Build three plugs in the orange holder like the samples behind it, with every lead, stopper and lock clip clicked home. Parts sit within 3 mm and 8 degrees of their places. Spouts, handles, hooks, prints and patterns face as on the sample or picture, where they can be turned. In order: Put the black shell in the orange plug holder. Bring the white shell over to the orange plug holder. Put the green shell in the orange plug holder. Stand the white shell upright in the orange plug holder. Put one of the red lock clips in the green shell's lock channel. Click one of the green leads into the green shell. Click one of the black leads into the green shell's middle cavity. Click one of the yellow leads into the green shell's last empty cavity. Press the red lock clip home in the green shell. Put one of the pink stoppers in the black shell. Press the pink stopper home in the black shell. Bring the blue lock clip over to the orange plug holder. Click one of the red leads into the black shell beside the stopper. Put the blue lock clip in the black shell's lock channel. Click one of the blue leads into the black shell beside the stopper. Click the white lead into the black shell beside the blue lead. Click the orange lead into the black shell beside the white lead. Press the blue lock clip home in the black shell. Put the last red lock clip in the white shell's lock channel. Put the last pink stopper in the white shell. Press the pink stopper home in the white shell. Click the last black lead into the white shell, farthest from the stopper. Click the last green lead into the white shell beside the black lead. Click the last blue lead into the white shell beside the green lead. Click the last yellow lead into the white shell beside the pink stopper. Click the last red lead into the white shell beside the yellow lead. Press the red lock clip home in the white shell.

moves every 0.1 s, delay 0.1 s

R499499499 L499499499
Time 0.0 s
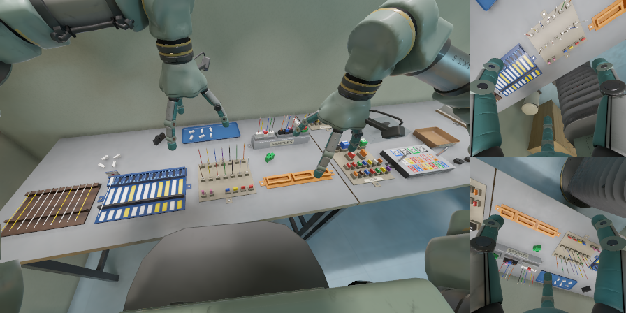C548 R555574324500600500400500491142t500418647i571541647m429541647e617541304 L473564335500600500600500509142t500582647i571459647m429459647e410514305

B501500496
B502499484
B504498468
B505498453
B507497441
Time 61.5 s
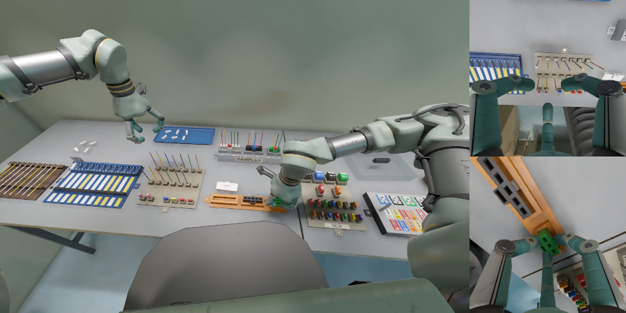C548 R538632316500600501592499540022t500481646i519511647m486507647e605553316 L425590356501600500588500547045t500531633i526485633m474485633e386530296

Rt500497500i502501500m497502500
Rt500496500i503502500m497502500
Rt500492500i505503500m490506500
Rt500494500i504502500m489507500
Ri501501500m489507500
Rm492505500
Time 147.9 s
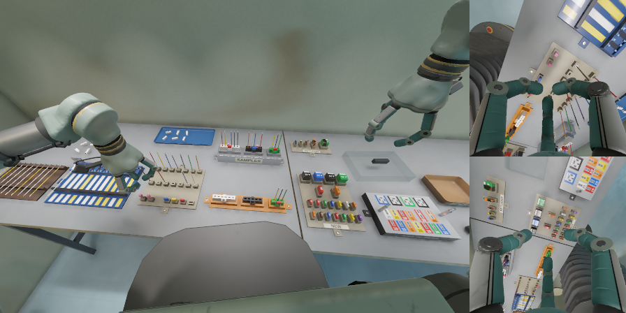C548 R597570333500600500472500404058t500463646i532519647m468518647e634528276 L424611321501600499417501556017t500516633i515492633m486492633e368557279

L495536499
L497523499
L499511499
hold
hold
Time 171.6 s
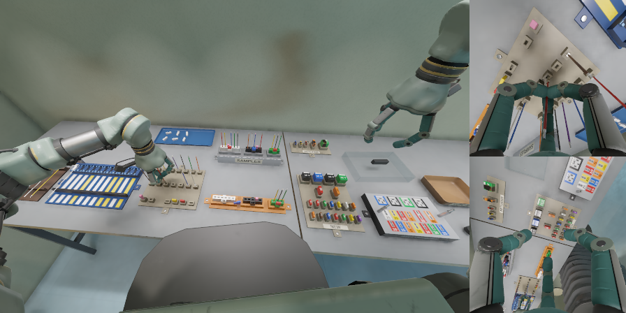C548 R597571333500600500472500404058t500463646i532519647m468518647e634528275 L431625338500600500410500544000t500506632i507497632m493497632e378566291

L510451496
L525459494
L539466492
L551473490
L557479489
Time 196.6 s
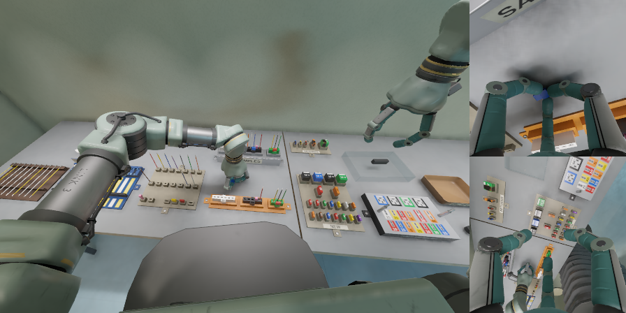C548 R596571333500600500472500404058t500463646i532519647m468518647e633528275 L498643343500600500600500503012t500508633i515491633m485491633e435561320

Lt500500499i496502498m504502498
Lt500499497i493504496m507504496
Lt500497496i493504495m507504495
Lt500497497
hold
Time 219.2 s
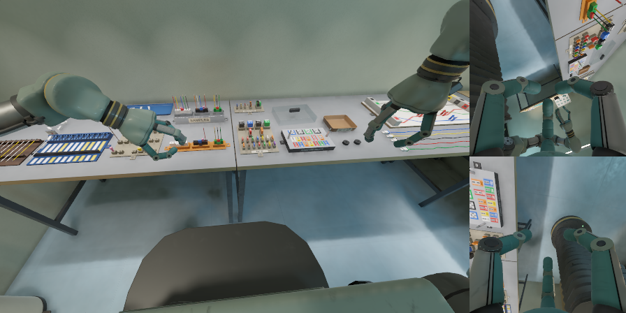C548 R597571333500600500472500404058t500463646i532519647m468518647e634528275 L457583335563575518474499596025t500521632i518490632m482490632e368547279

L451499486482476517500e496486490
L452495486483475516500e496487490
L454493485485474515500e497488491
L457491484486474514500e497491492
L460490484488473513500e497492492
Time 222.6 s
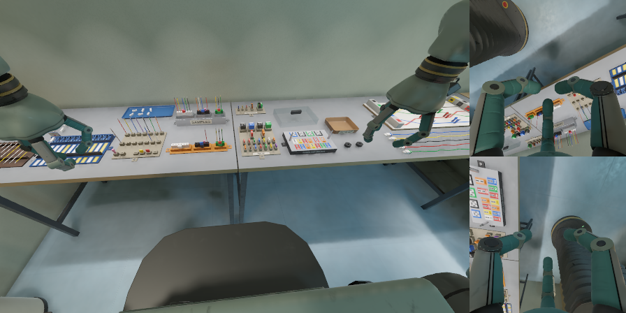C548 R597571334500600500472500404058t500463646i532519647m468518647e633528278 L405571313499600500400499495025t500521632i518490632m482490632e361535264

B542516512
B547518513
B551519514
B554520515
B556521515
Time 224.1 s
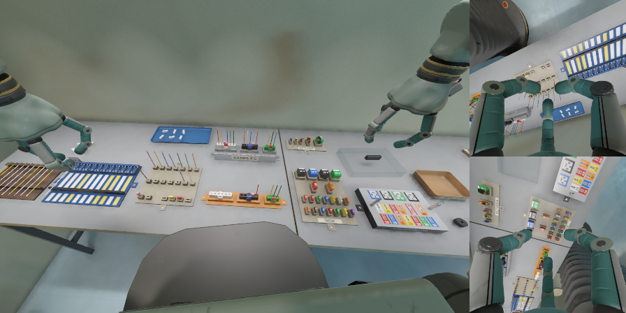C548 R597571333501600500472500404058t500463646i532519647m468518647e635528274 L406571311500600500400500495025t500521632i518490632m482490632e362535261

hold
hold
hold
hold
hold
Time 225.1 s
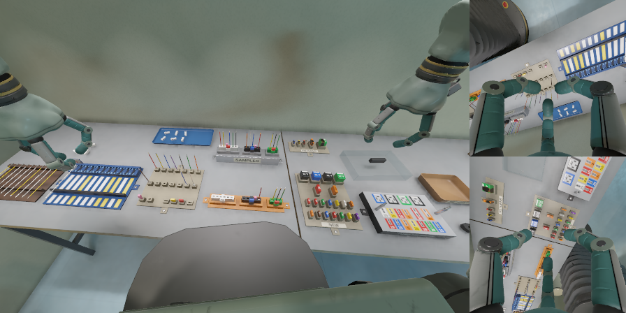C548 R597571333500600500472500404058t500463646i532519647m468518647e634528275 L406571312500600500400500495025t500521632i518490632m482490632e362535262

L511509505500503500500
L521519511500507500500
L530526515500510500500t500501501i499500500m501500500
L537532518500512500500t500499499i497502498m503502498
R500499499 L540535520500512500500t500501500i499500500m501500500
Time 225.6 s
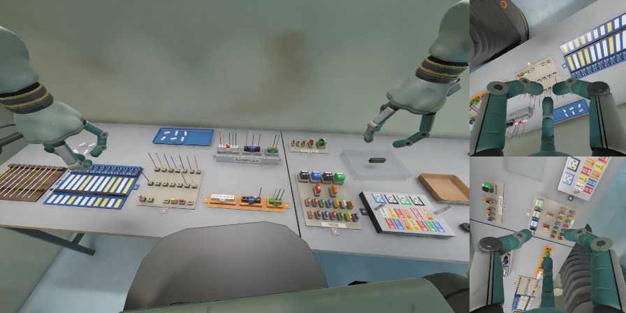C548 R597571333500600500472500404058t500463646i532519647m468518647e634528276 L412577316499600500400499502017t500517632i514492632m485492632e364537269

L541536521501513499500t500498499i497502499m503502499
L541536521501513499500t500496498i495503497m505503497
L540536520501513499500t500500501i500500501m500500501
L540536520500513500500t500498500i498501499m502501499
L540535520500513500500t500501502i501499502m499499502
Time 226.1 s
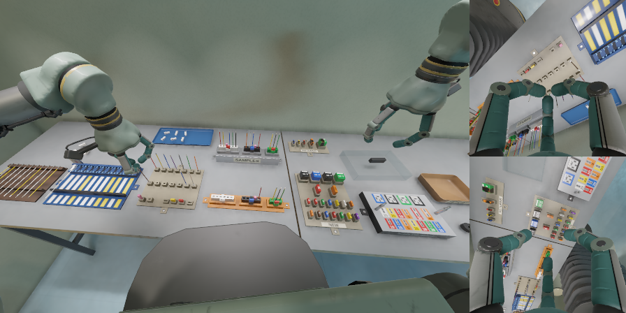C548 R597571333500600500472500404058t500463646i532519647m468518647e634528275 L431594325500600500402500522010t500515631i510494630m489494630e373545286

L540534520500512500500t500500501i502499502m498499502
L535531518501511499500t500500501
L530527515501509499500i502499501
L521519510501507499500
L513512506501505500500
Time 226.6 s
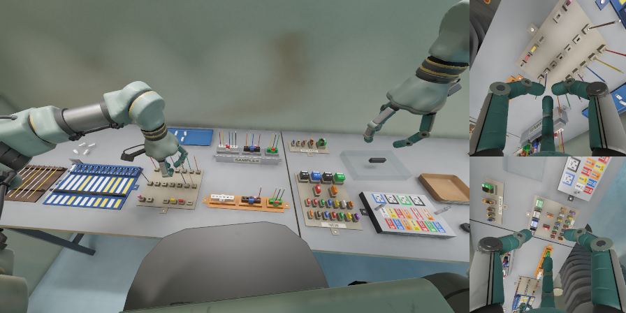C548 R597571333500600500472500404058t500463646i532519647m468518647e633528275 L449611335500600500409500541014t500515633i513493633m487493633e388555302

L505505502
L501501500
hold
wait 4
L498498499
hold
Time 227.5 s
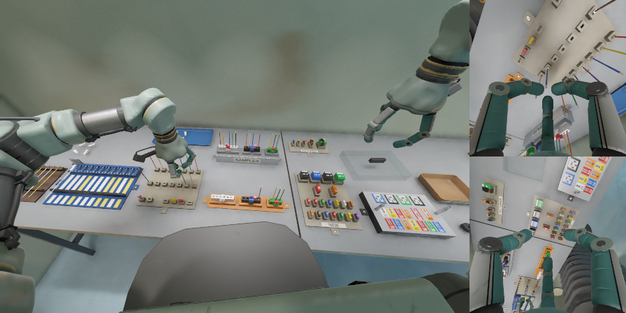C548 R597571333500600500472500404058t500463646i532519647m468518647e633528275 L452613336500600500410500544014t500515633i513492633m487492633e390556303

hold
hold
L500505498
L500512497500500499500
L500524497
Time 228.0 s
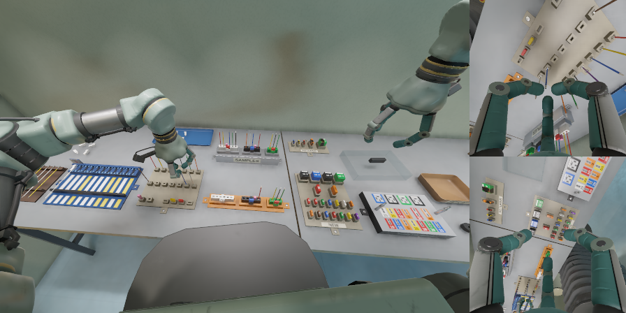C548 R597571333500600500472500404058t500463646i532519647m468518647e633528275 L451614336500600500410500544014t500515633i513492633m487492633e390556303

L499532499
L499534500
L499529501t500496500i496502500m504502500
L499521500t500495500i496503500m505503500
L499513500t500495500i495503500
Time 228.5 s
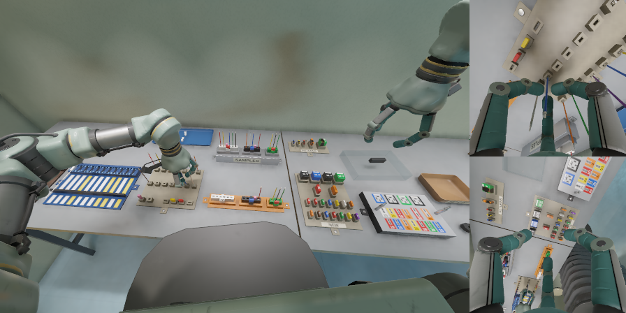C548 R597571333500600500472500404058t500463646i532519647m468518647e634528275 L452627336500600500410500544011t500513633i512493633m488493633e390564302

Lt500495500i495503500m505503500
Lt500495500i495503500m505503500
Lt500495500i495503500m505503500
Lt500496497i494503495m506503495
Lt500489489i484509483m516509483
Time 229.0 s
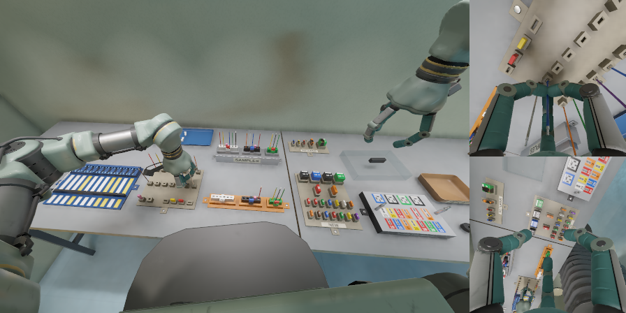C548 R597571333500600500472500404058t500463646i532519647m468518647e633528275 L451630337500600500410500544000t500507634i507496634m493496634e390567302

Lt500482482i476514471m524514471
L499492499t500481482i474514469m525514469
L499482499i475514471m525514471
L500466499
L501453499t500482483
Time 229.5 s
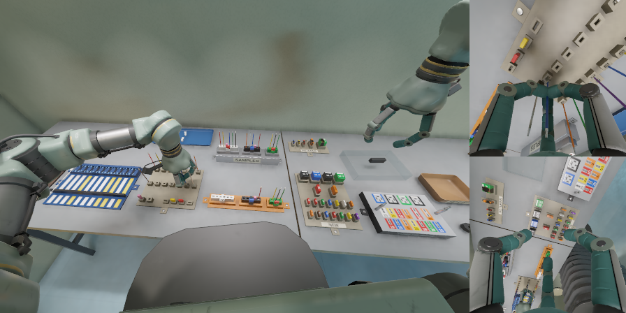C548 R597571333500600500472500404058t500463646i532519647m468518647e634528275 L451626337500600500410500544000t500506631i506497632m494496632e390565302

L503443498m525514470
L507441497
L514448495
L522461493
L533480491
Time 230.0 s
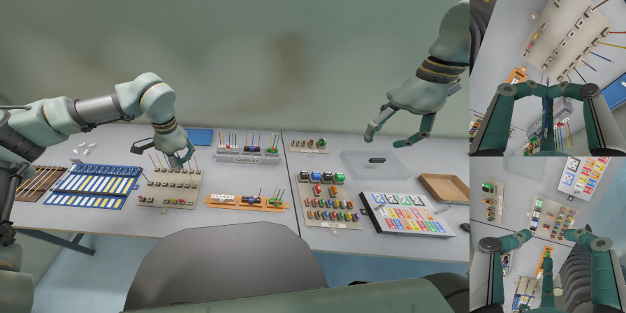C548 R597571333500600500472500404058t500463646i532519647m468518647e634528275 L455603336500600500410500544000t500506631i506497632m494497632e391551304

L543496489
L551508488
L555513487
L557517486
L557518485i474513470
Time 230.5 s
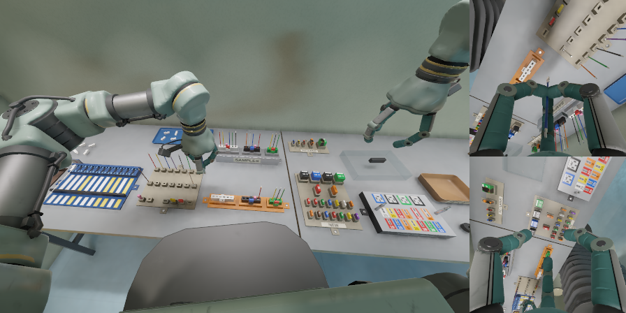C548 R597571333500600500472500404058t500463646i532519647m468518647e633528275 L477603331500600500410500544000t500506631i506497632m494497632e406550313

L557518485
L556518485
L555518483
L551519480
L542521481
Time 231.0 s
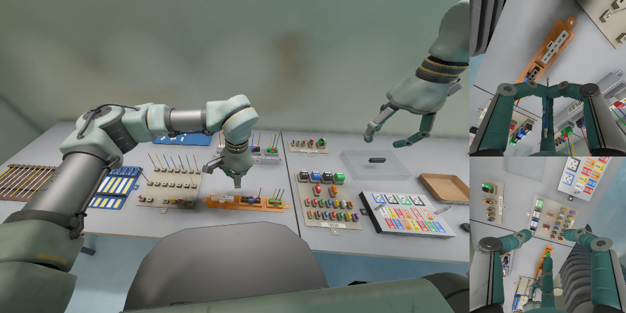C548 R596571333500600500472500404058t500463646i532519647m468518647e633528275 L503612325500600500410500544000t500506631i506497632m494496632e430557320

L531522485
L517520490
L506515495
L500509498
hold
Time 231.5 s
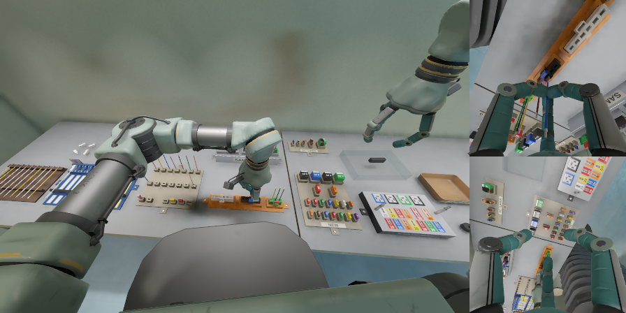C548 R596571333500600500472500404058t500463646i532519647m468518647e633528275 L514621320500600500410500544000t500506631i506497632m494496632e443565321

hold
hold
L499500499500500498500
L498502499499500497500
L498504499
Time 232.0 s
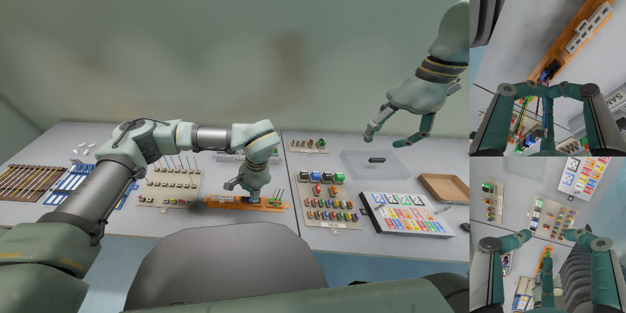C548 R596571333500600500472500404058t500463646i532519647m468518647e633528275 L514622320501600500410501544000t500506631i506497632m494496632e443566320

L498505499
L499507499
L499510499
L499513499
L499515499
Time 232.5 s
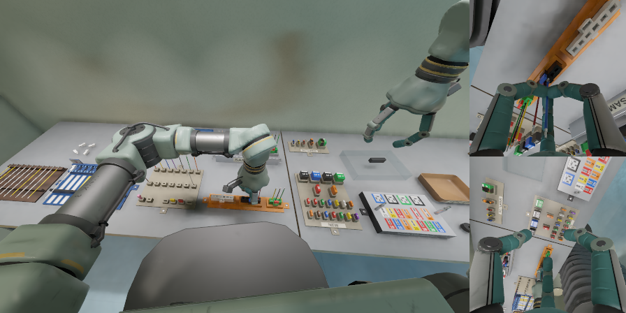C548 R596571333500600500472500404058t500463646i532519647m468518647e633528275 L513626320503600499410503544000t500506631i506497632m494496632e441569320

L499515499
L499514499
L499515499t500482484i474512471
L499517499500500500500t500482483i475514471m525514471
hold
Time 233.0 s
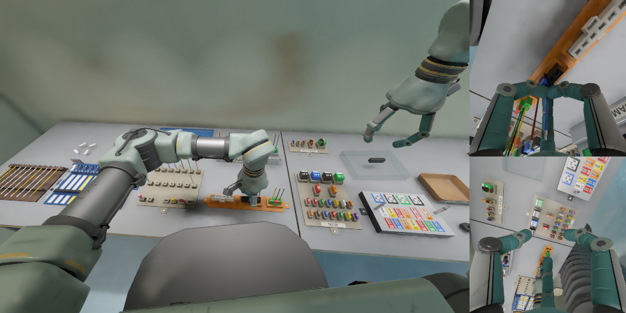C548 R596571334500600500472500404058t500463646i532519647m468518647e633528276 L514629321504600500410503544000t500506630i507497631m493496631e442572320

L499516499t500482485i475514473m525515473
hold
hold
L499508499
L499501499t500486490i480511482m520512482
L499500499t500495497i492504495m508505495
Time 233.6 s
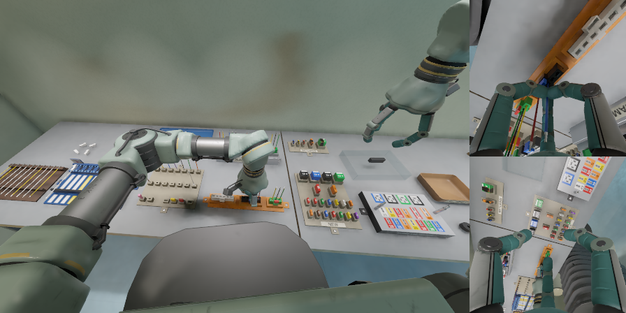C548 R597571334500600500472500404058t500463646i532519647m468518647e633528277 L514629321504600500410503544000t500507630i507497630m493496631e441572320

Lt500501500i500500499m500500499
Lt500502499i501499499m499499499
Lt500504500i503498500m497498500
Lt500505500i504498500m496498500
Lt500507502i506496502m494496502
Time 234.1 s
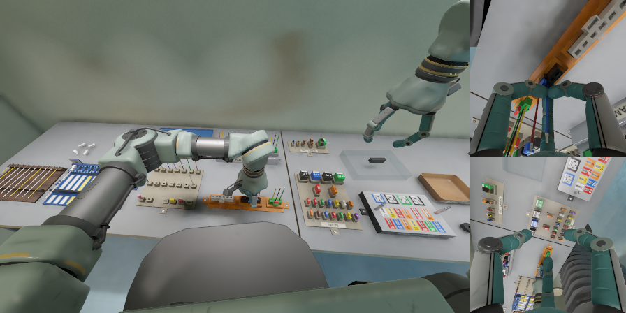C548 R596571333500600500472500404058t500463646i532519647m468518647e633528276 L513630320503600499410503544003t500510630i509496630m492495630e441572319

Lt500505502
hold
hold
L499497499t500501501
L499490499
L499480499i500500501
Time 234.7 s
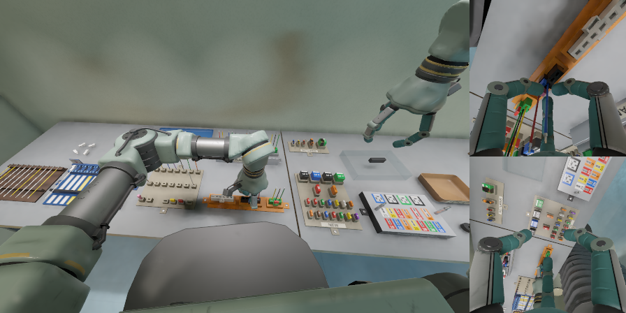C548 R596571333500600500472500404058t500463646i532519647m468518647e633528275 L513630320503600499410503544015t500516632i514492632m486492632e441572319

L499465499
L499453499
L497451499t500497499i497502498m503502498
L491458501t500499500i499500500m500500501
L476470506t500497498i496502497m504502498
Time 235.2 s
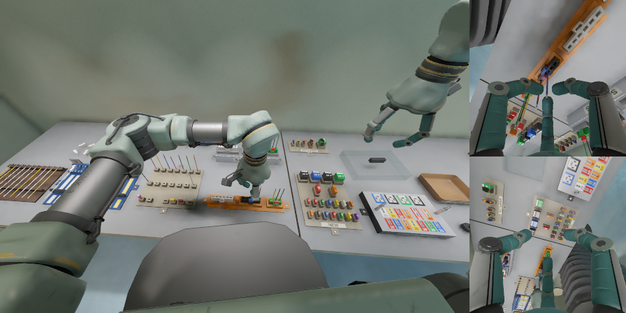C548 R596571333500600500472500404058t500463646i532519647m468518647e633528275 L513614320503600500410503544015t500516632i514492632m487492632e441562321

L460479511500500501500t500501501i500499501m499500501
L446488515
L439494517500500501500
L436497517500500501500i501500501
L436499517
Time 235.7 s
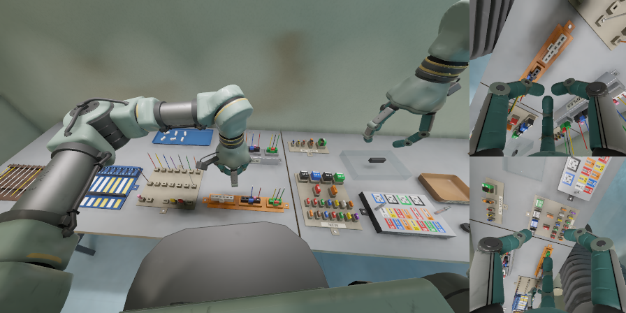C548 R596571333500600500472500404058t500463646i532519647m468518647e633528275 L492606326502600500410502544013t500515633i512492632m487493632e419554318

L437500517500500502500
L439503518
L445509516
L453515513
L468516508
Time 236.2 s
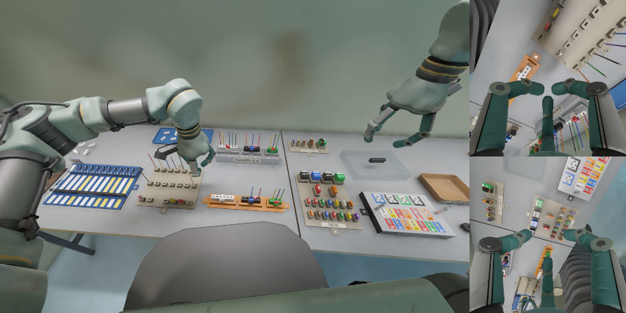C548 R597571333500600500472500404058t500463646i532519647m468518647e633528275 L467607334501600499410501544014t500515633i513493633m487493632e401552310

L482514504
L493508501501500501500
hold
hold
hold
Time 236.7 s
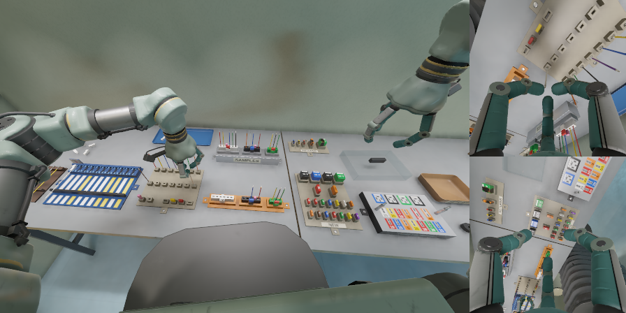C548 R597571333500600500472500404058t500463646i532519647m468518647e633528275 L459613336500600500410500544014t500515633i513493633m487493632e395555306

hold
L499505497
L500512495
L500524496
L499531499
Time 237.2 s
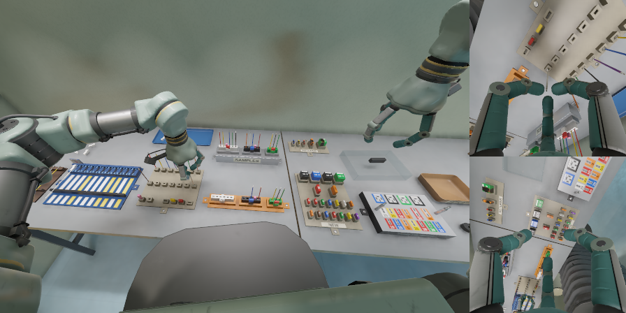C548 R597571333500600500472500404058t500463646i532519647m468518647e633528275 L459615335500600500410500544014t500515633i513493633m487493632e395556306

L499534500
L499530501t500495500i496502500m503502501
L499522500m504502501
L499514500t500495500i495503500m504502500
Lt500495500i495503500m505503500
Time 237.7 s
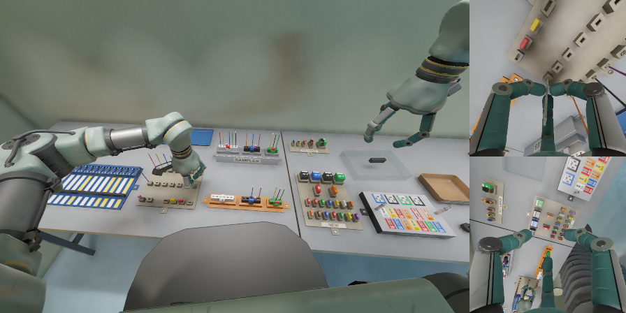C548 R597571333500600500472500404058t500463646i532519647m468518647e633528275 L459629336500600500410500544007t500511633i510494633m489494633e395565306

Lt500495500i495503500m505503500
L499499499t500495500i495503500m505503500
Lt500496497i494503495m506503495
Lt500488490i484509484m516509484
L499498499t500482482i476514471m524514472
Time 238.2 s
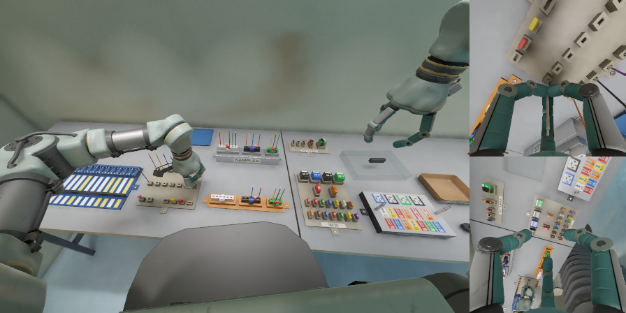C548 R597571333500600500472500404058t500463646i532519647m468518647e633528275 L459630336500600500410500544000t500507633i506496634m493496634e395566306

L499491499t500481482i474514469m526515469
L500480499t500480482i473514469m527515469
L503463498
L508451497
L523452493
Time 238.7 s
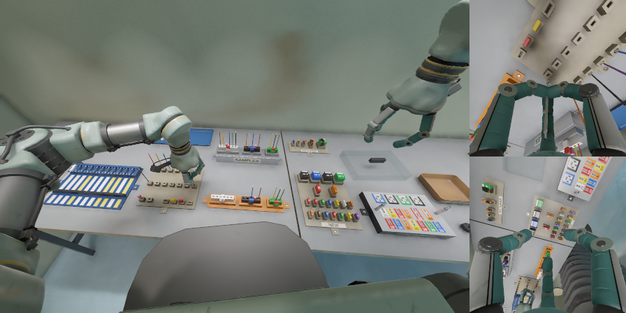C548 R597571333500600500472500404058t500463646i532519647m468518647e633528275 L460622336500600500410500543000t500506632i506497633m493496633e395562306

L538464489
L552481485499500500500
L559494483
L563502482
L563505481
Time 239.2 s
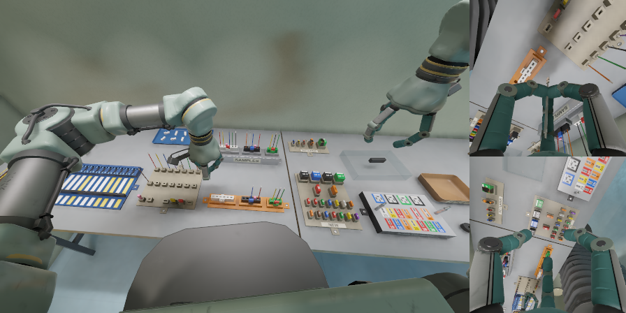C548 R597571333500600500472500404058t500463646i532519647m468518647e633528275 L480610331500600500410500544000t500506632i506497633m493496633e409555314

L562507480
L559510478
L549516479e549520506
L537520482
L521521488
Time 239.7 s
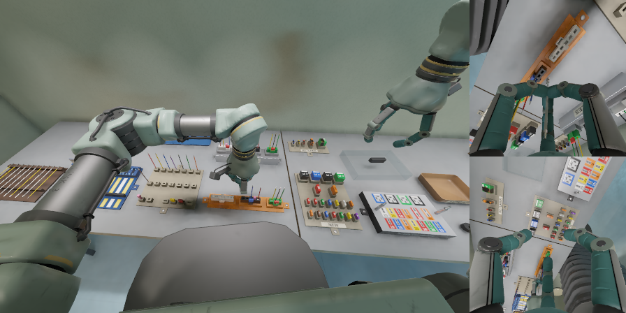C548 R596571333500600500472500404058t500463646i532519647m468518647e633528275 L506615322499600499410500543000t500506632i506497633m493496633e435559321

L508517494
L501510498
L499504499
hold
hold
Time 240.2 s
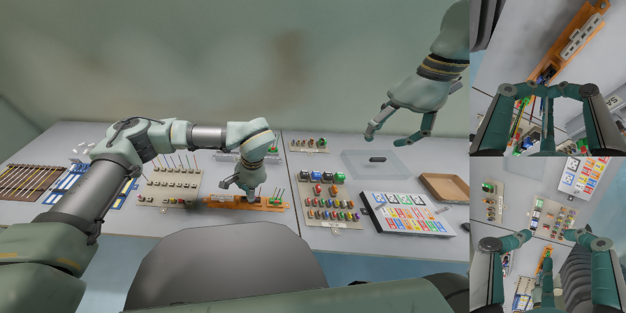C548 R596570333500600500472500404058t500463646i532519647m468518647e633527275 L510621320500600499410500543000t500506632i506497633m493496633e440565320

hold
L498500498500500498500
L498502498500500496500
L498504498500500496500
L498505499
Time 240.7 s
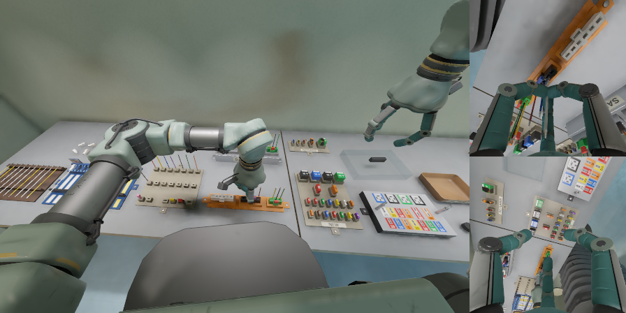C548 R596570333500600500472500404058t500463646i532519647m468518647e633527275 L510622320503600499410503544000t500506632i506497633m493496633e439566320

L499507499
L499510499
L500514499t500481483i472513469m527514468
L499515499
L499515499
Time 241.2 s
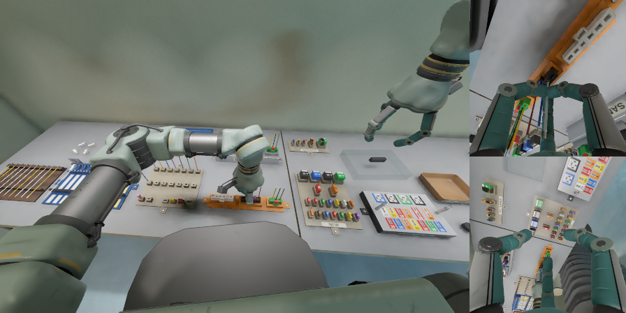C548 R596570333500600500472500404058t500463646i532519647m468518647e633527275 L510627320504600499410504544000t500506632i506497633m493496633e437570319

L499514499
L499516499
L499517499t500480482i473515470m527515470
L499517499
hold
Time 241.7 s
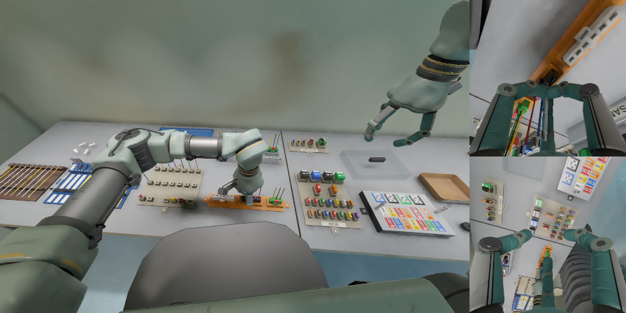C548 R597570334500600500472500404058t500463646i532519647m468518647e633528277 L510629321505600500410504544000t500506631i506497632m493496632e438572320

hold
hold
hold
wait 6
L499507499
L499500498t500485488i478512480m521513480
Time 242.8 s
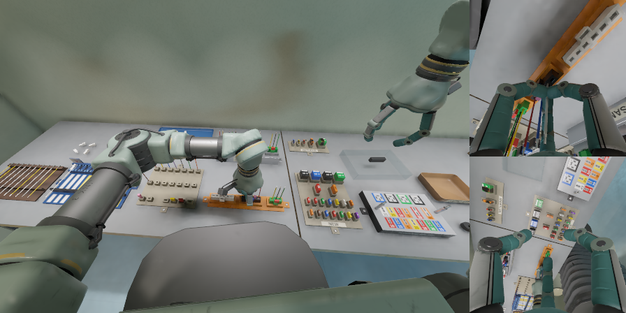C548 R597570334500600500472500404058t500463646i532519647m468518647e633528277 L510629321505600500410504544000t500506631i506496632m493496632e438573320

L499499498t500495496i491505494m509505494
Lt500501500i500500499m500500499
Lt500502500i501499500m499499500
Lt500504500i503498500m497498500
Lt500505500i503498500m497498500
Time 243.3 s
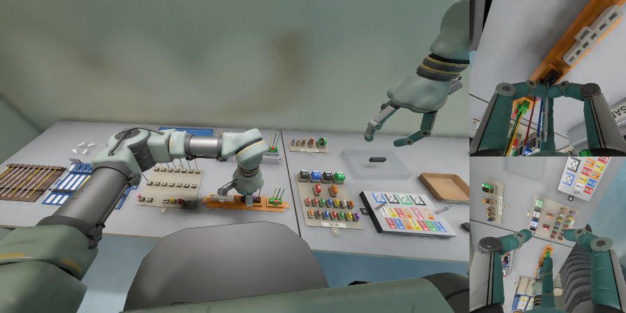C548 R596570333500600500472500404058t500463646i532519647m468518647e633527276 L510629320504600499410504544000t500507631i507496632m492496632e437572319

Lt500507500i506496500m495497500
Lm495497500
Lt500503501i503498501m497498501
hold
L500497499
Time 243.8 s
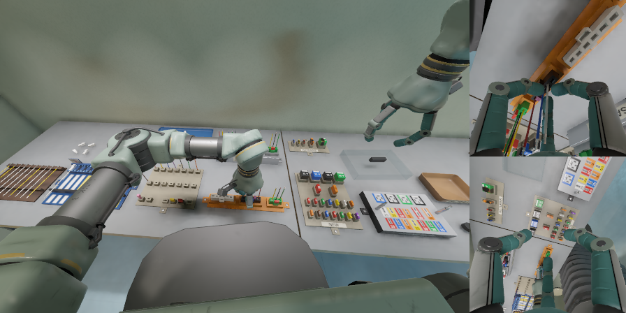C548 R596570333500600500472500404058t500463646i532519647m468518647e633527275 L510629320504600499410504544014t500515632i513493632m487492633e437572319

L500491499
L499482499
L499468499
L497456500
L491455505
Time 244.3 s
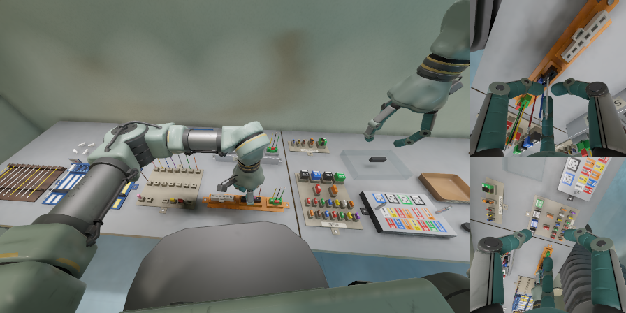C548 R596570333500600500472500404058t500463646i532519647m468518647e633527275 L510621320504600499410504543014t500515632i513493633m487492633e437568320

L482463511
L468475520
L457485528500500501500
L450490532
L448492533
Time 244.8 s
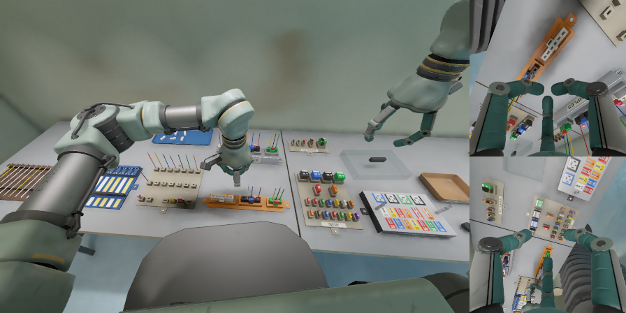C548 R596570333500600500472500404058t500463646i532519647m468518647e633527275 L496608330503600499410503544014t500515632i513493633m487492633e424556319

L448493533501500501500
L448496533501500502500
L448501533
L449505533
L454509529500500501500
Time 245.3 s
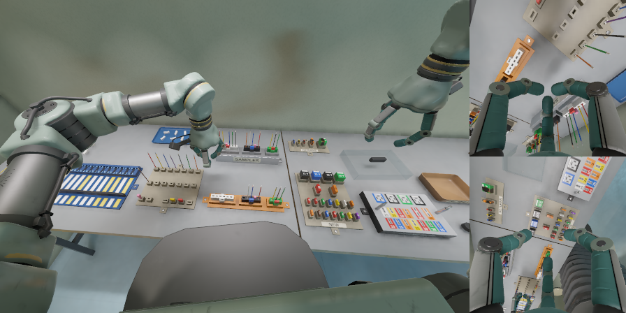C548 R597570333500600500472500404058t500463646i532519647m468518647e633528275 L472607345502600500410502544014t500515632i513493633m487492633e408552314

L461512524
L473510517501500501500
L482507510
L491503504
L496501501
